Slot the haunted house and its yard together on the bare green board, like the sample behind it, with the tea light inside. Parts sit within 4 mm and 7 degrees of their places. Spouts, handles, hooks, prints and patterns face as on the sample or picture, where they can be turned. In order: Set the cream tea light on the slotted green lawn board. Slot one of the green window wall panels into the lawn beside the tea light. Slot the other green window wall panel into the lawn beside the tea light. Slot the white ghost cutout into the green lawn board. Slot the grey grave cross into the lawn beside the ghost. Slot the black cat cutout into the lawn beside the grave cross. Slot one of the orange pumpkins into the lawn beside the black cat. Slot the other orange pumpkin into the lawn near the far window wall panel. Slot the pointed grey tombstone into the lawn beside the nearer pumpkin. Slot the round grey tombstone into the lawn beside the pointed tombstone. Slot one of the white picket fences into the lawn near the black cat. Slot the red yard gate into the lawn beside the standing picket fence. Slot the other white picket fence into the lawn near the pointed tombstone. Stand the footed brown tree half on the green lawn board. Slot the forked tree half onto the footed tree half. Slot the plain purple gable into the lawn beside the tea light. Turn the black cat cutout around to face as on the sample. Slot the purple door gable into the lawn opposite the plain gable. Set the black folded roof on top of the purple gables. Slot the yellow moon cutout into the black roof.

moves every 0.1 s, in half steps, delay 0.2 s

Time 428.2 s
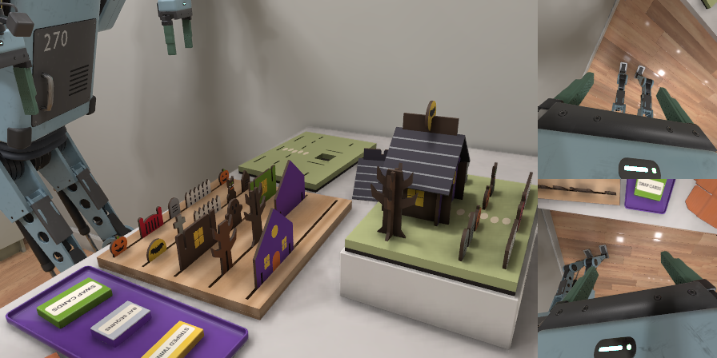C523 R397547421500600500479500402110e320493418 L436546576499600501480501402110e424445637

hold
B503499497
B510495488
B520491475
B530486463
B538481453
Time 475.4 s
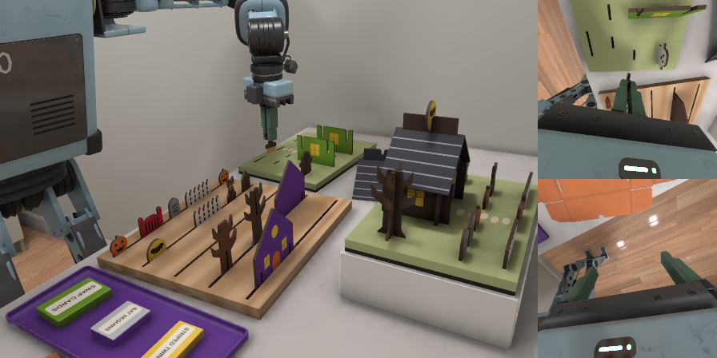C523 R336547337500600500432500426110e268493374 L495585499499600500567501425004e481508571

L515532508502486498500
L504528500
L500522500500500500500
L500516500
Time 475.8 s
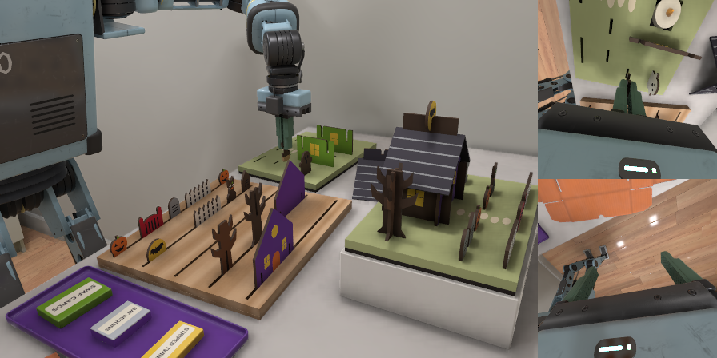C523 R336547337500600500432500426110e268493374 L501592502499600501580501440004e481509571

hold
hold
hold
L500500500
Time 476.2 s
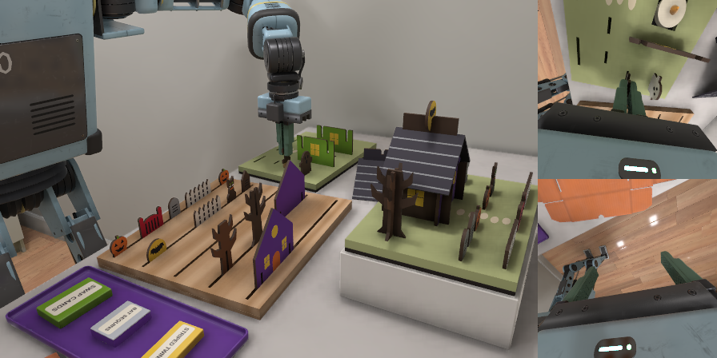C523 R336547337500600500432500426110e268493374 L501595502499600500580501440004e482510570

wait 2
L500508500498500500500
L498516502
L498520502
L500520500
L500520500
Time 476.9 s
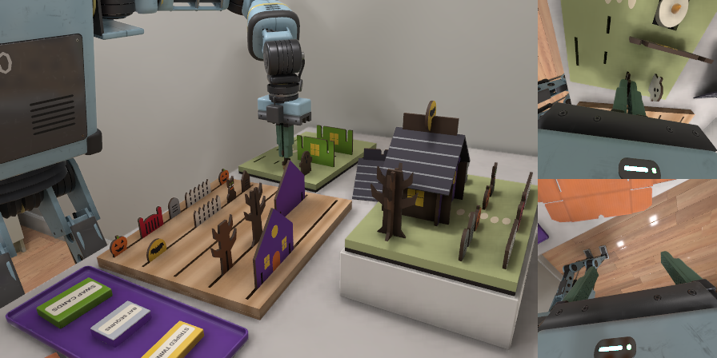C523 R336547337500600500432500426110e268493373 L501596502499600499580500440004e482510570

L500518500
L500512500
hold
hold
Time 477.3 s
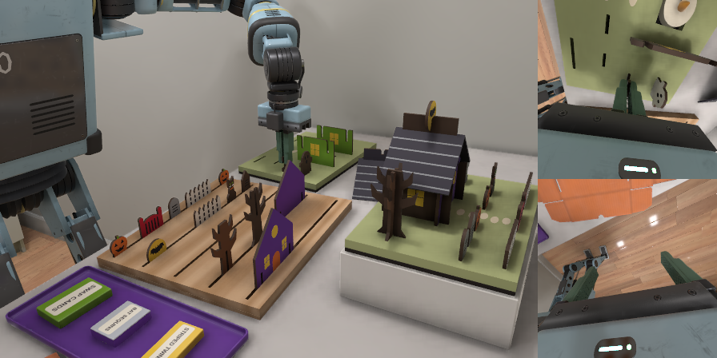C523 R336547337500600500432500426110e268493374 L501600502499600499580500440004e482511569

L500506500500500500514
L500504500
L500502500
hold
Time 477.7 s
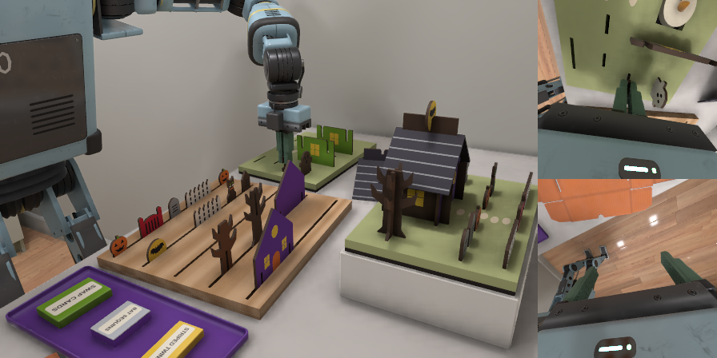C523 R336547337500600500432500426110e268493373 L501600502499600499580500440007e482511569

hold
hold
hold
L500476500
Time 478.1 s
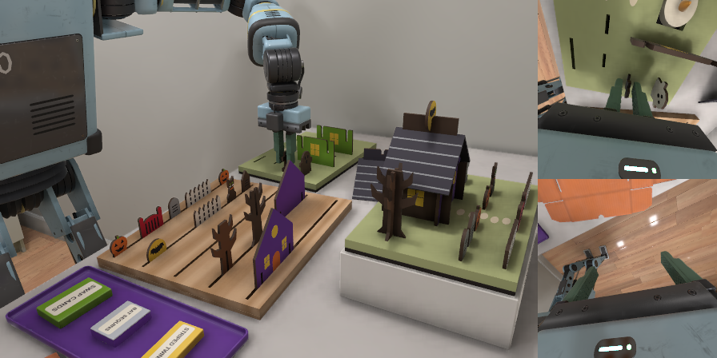C523 R336547337500600500432500426110e268493374 L501600502499600499580500440018e482511569

L498452498500504500504
L493434491500522500500
L486430482500542500500
L481444474500560500500e505484492
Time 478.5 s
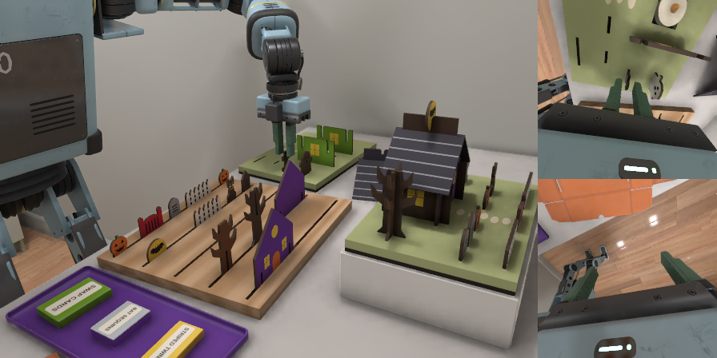C523 R336547337500600500432500426110e268493374 L501593502499600499578500438022e481510571

L475464469502572500500
L476474465502578500500
L474482467502578502500
L474484467500578500500
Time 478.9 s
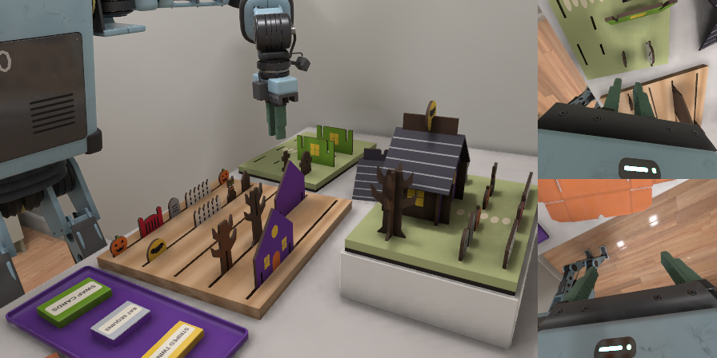C523 R336547337500600500432500426110e268493374 L496582496500600500540500408022e482507570

L475486467500578500500
L475488467500576500500
L475492467500576500500e515494472
L475494467500578500500e515492470
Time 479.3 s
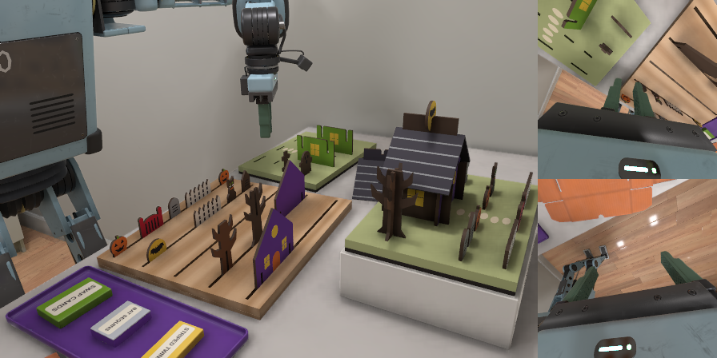C523 R336547337500600500432500426110e268493373 L491578488499600500482500402022e485507564

L475494467500578500500e516494468
L473498469500578500500e516494468
L475498467500576500500
L475498467500576500500
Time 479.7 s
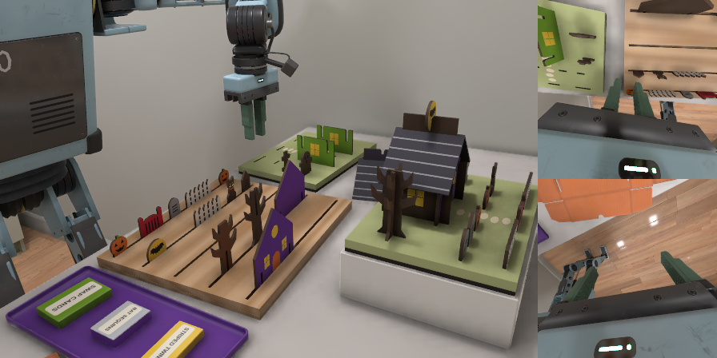C523 R336547337500600500432500426110e268493373 L485577481500600501430500429022e489506557

L474502467500578500500
L474508467500578500500
L475510467500576500500
L475514467500576500500e511500459
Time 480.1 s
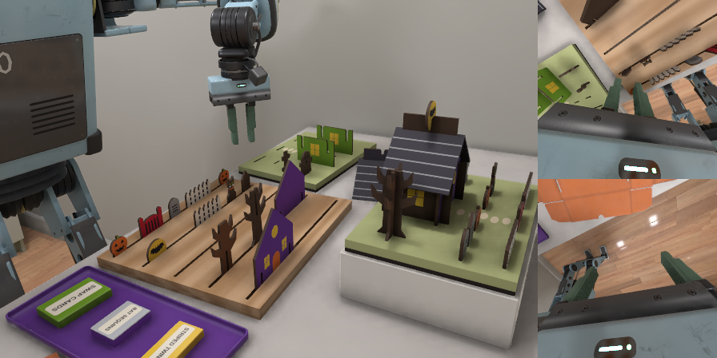C523 R336547337500600500432500426110e268493374 L479577474500600500402500481022e492506549

L477522469500574502500e509500459
L481536476500560502500
L486546484500542500500
L493542491500522500500
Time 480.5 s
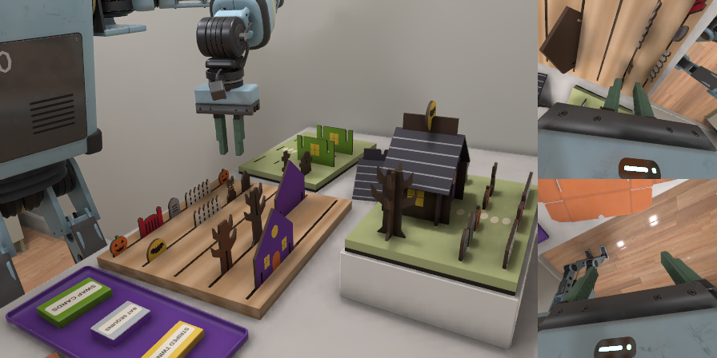C523 R336547337500600500432500426110e268493373 L474581467499600500407499536022e494506540

L500532498
L500518500
L500506500
hold
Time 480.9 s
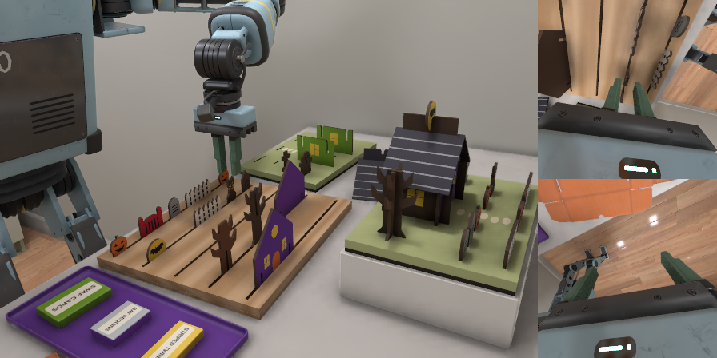C523 R336547337500600500432500426110e268493373 L473590466499600501413499549022e495510535

hold
L500520498498500498500
L500540498
L500546500
L500540500
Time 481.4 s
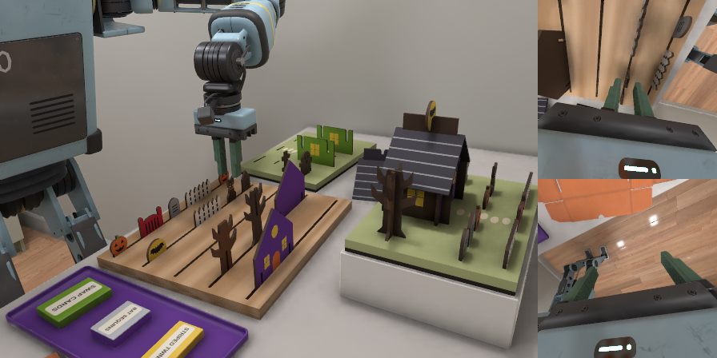C523 R336547337500600500432500426110e268493373 L473592465500600500413500549022e495511535

L500524500
L500508500
hold
L500500500500500500478
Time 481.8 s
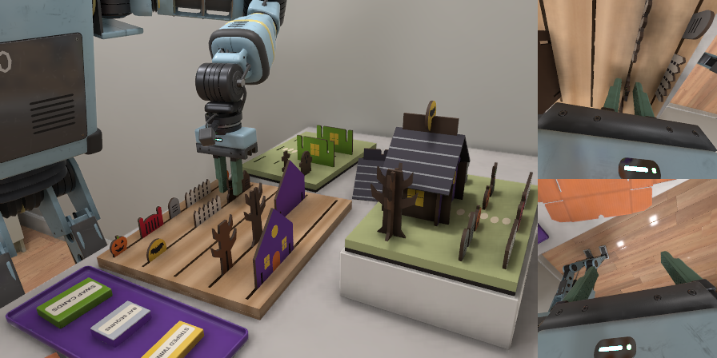C523 R336547337500600500432500426110e268493373 L473600465500600500413500549022e495515533

hold
hold
hold
hold
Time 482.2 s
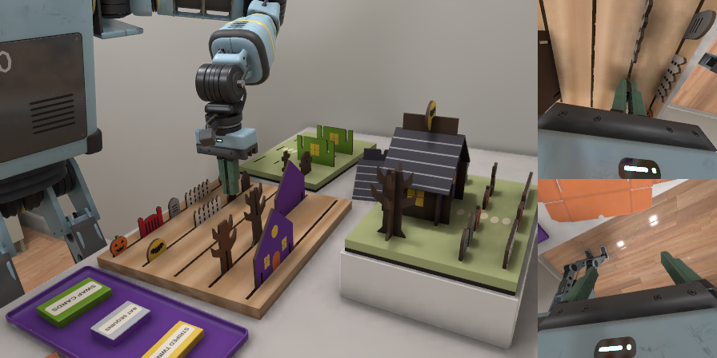C523 R336547337500600500432500426110e268493373 L473600465500600500413500549004e495515533

hold
L500476500
L500454504500494500500e501474512
L497446524500468500500e498470532
L493448544500440500500
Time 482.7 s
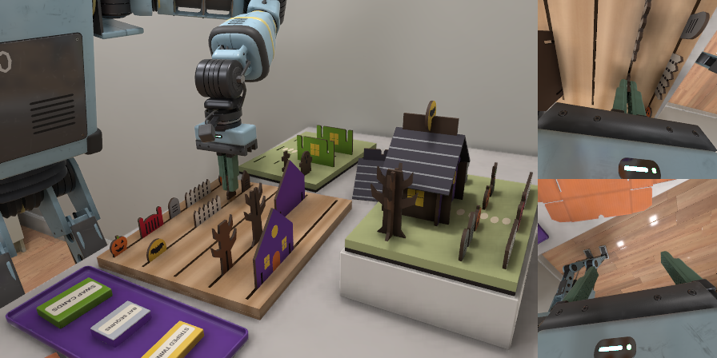C523 R336547337500600500432500426110e268493373 L473596465500600500412500548004e495515534

L494460554500428500500
L498470556500424500500
L498480556500422502500
L500484552500422502500
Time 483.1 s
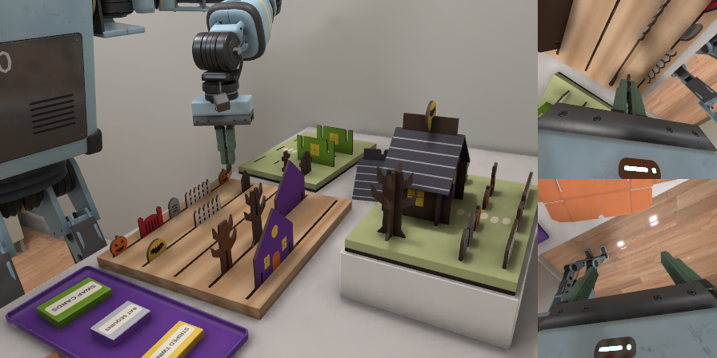C523 R336547337500600500432500426110e268493373 L472586475501600500400501506004e493510544

L504488551502424500500e480490556
L506490551502424500500
L511492547500422500500
L515494546500422500500
